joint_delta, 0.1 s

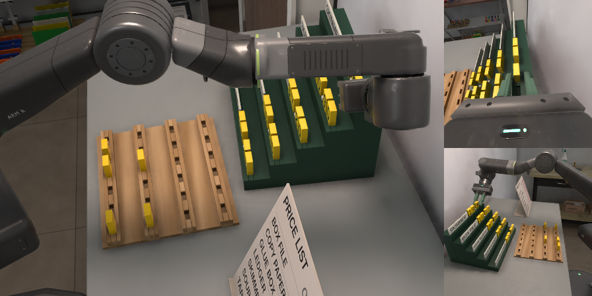R joints 36 74 16 55 95 -93, 747 -319 194, 41 72 -57, 87 -49 0, 26. Torso joints 527. Base. Camera 122 -880 901, 36 60 -72, 82 -57 -6

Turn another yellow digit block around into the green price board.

R500498502498499499500 B500500500
